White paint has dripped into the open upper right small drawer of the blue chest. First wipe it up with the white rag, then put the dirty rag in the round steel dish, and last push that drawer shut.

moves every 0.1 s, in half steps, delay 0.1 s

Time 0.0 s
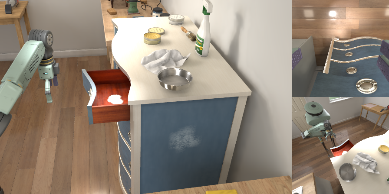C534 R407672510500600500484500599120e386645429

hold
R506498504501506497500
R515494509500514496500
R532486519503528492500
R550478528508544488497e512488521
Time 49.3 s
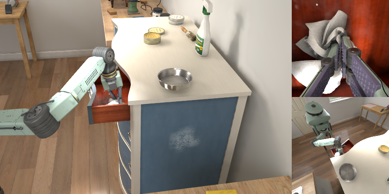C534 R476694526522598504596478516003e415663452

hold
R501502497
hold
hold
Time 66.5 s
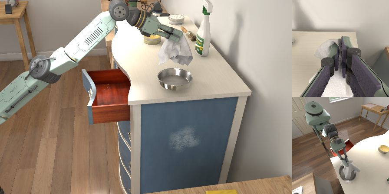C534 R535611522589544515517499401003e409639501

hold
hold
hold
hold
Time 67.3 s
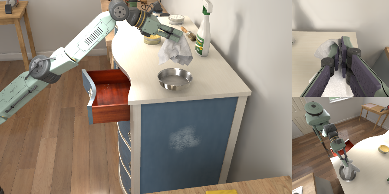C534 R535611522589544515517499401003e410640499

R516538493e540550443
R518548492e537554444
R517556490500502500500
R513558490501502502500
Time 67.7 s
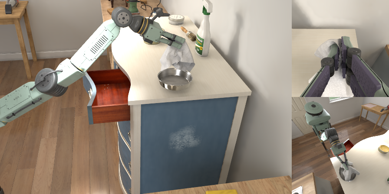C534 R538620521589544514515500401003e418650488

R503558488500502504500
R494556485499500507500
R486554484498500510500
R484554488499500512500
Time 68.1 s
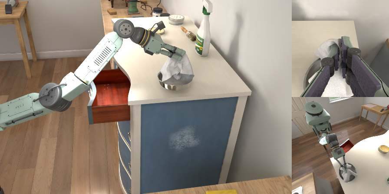C534 R538632518587548512514500401003e422659478

R484556494498500516500
R489560500497500519500
R497560508498500521500
R501560513497498523500
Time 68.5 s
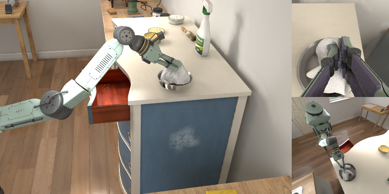C534 R535644518581558512514500401003e423663476

R502556514496498521500
R501544513497498517500
R500534509498500514500
R501520506500500509539
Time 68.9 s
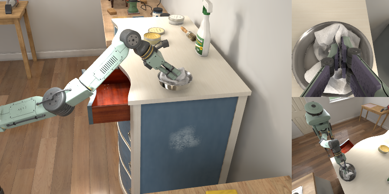C534 R536653520572568511516500401003e423662482

hold
R500504500
hold
hold
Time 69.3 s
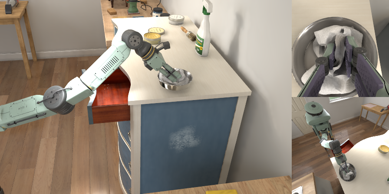C534 R536655520571569511515500401025e423663483

hold
hold
hold
hold
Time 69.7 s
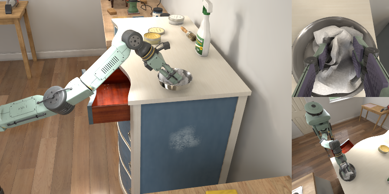C534 R536655520571569511515500401042e423663483

hold
R491486500
R481470495
R463446495
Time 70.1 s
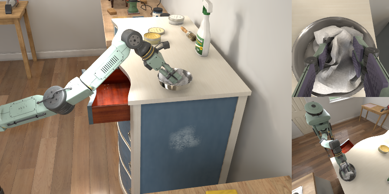C534 R535653520571569511515500401042e423662483

R447434493498500501495
R427442493499498503497
R412460493499500503493e494506446
R404494495500500504500
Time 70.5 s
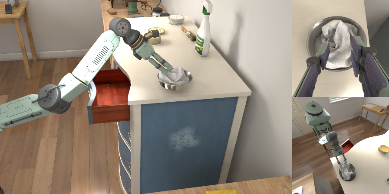C534 R522641519571570511516500401038e421658478

R396518498500500504492
R392532498501500506500
R394534499499500507493e485520430
R393536501499498507500e467492421
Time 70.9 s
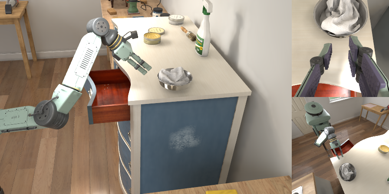C534 R501644518570571511516500401028e420665463

R395538500499498507494e459480422
R393538499500500509500e455478428
R393538501500500509494e458480440
R393538501500500509500e465490450
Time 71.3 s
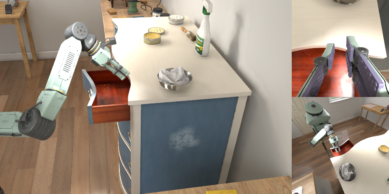C534 R477652519567573510516500401016e411662444

R393536499499500507493e458482451
R393536499499498507500e461484456
R391536500499498507496e466488463
R393540501501500508500e460484463
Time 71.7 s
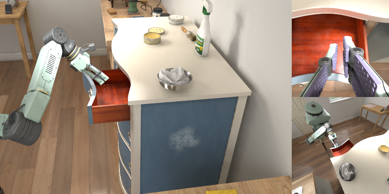C534 R454660518565576510516499401006e403659435

R400544501501500508494e459482468
R402554502499500507500e473496473
R413566501499500507500
R442586502
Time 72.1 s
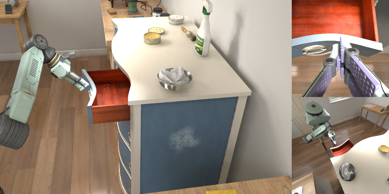C534 R437668519563577510516499401000e397657430

R471596500
R502594504
R525576507
R543546507
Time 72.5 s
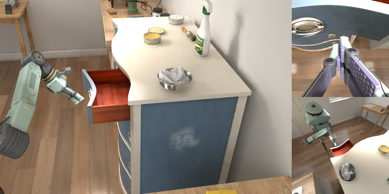C534 R433689519561578510516500401000e398665426

R552518508e517520508
R554502509
R555498511
R561498510
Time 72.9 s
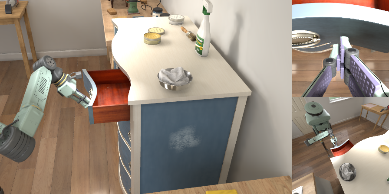C534 R442691521561579509516500401000e400668428

R571498512
R578498514
R583498514
R583498514
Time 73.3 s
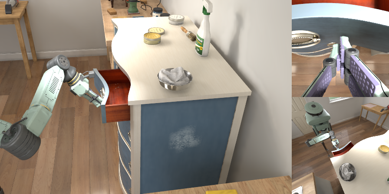C534 R456691523560579509516500401000e404668431

R583498514
R581498515
R578498514
R569498513
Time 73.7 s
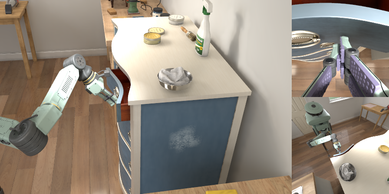C534 R473691526560579509516500401000e409669438

R557498510
R541498508
R527498506
R514498502
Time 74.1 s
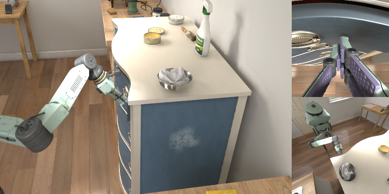C534 R482691527560579509516500401000e412669441

hold
hold
hold
R507498501
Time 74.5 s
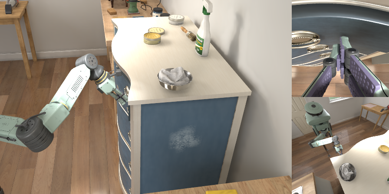C534 R482691527561579509516500401000e412669442

R510498502
R512498503
R514498502
R512498503
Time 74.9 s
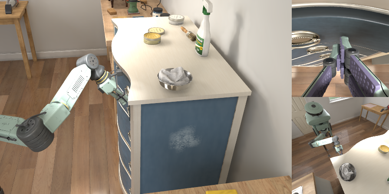C534 R483691527561579509516500401000e412669442

R510498502
R510498502
R510498502
R510498502
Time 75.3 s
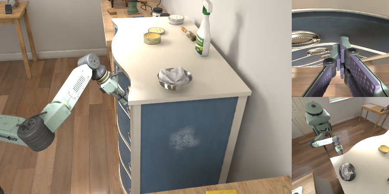C534 R485691528561579509516499401000e412669443

R510498502
R510498502
R512498503
R514498502502498499500
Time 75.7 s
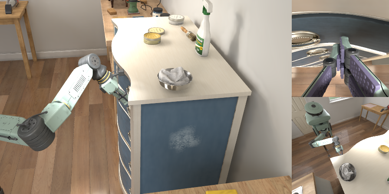C534 R485691528560579509516500401000e413669443

R503500501500500500500
hold
hold
hold
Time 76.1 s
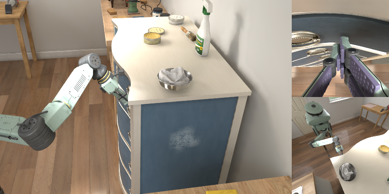C534 R485691528560579509515499401000e413669443

R503500501502498499500
hold
R498496501501498497510
R484494498501498497509
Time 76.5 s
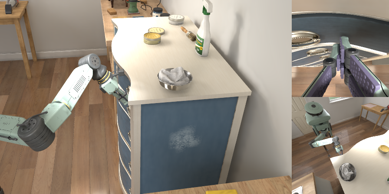C534 R485691528560579510516500401000e413669443

R463488495503498497530
R434482490
R415480485500500500540
R406478485501500502539
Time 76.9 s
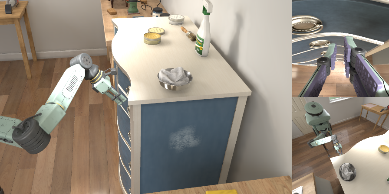C534 R475688526562578511517501401016e410669439

R410480485501500502540
R431484487
R458492494
R481498497
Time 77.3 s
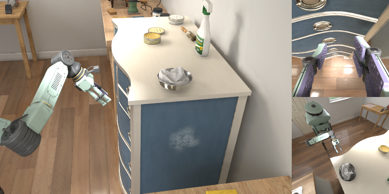C534 R459685523562578512517501401051e404666433

hold
hold
hold
hold
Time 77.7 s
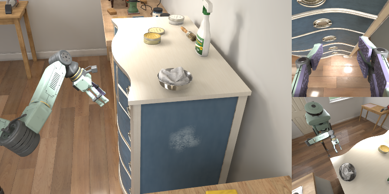C534 R458685523561578511517501401060e403665432

hold
hold
hold
hold
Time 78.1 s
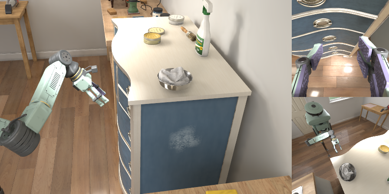C534 R458685523561578511517501401060e403665432

hold
hold
hold
hold
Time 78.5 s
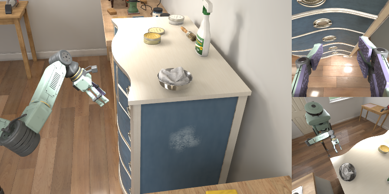C534 R458685523561578511517501401060e403665432

hold
hold
hold
hold
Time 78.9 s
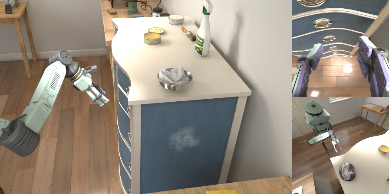C534 R458685523561578511517501401060e403665432

done
